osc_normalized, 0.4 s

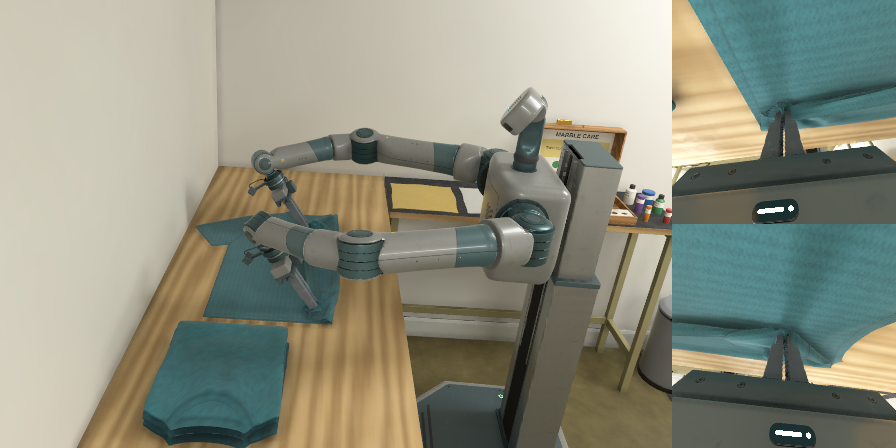R 664 -296 34, -55 -3 -83, 6 -100 0, 5. L 593 169 30, -55 -4 -84, 6 -100 1, 4. Base. Camera 493 1628 977, 3 -90 -44, -100 -6 6

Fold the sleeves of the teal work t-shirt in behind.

[-0.039, 0.000, 0.001, 0.000, 0.000, 0.000, 0.90, -0.035, -0.003, -0.003, 0.000, 0.000, 0.000, 0.91, 0.026, 0.000, 0.000]
